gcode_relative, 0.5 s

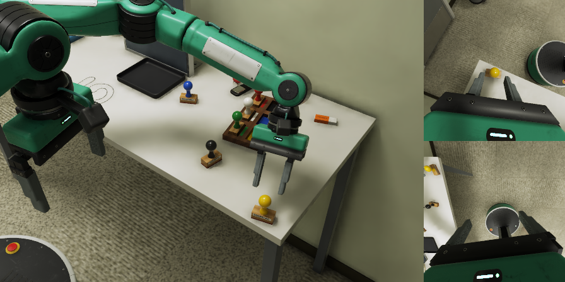R 577 35 337, 0 0 -100, 0 -100 0, 110. L 771 360 89, 3 -51 -86, -100 -6 0, 45. Camera 952 -249 774, -35 66 -67, 89 45 -1

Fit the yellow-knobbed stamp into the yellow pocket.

T2 G91 G1 X0.7 Y-6.6 Z-9.5 A-0.1 B0.0 C0.5 S45.5
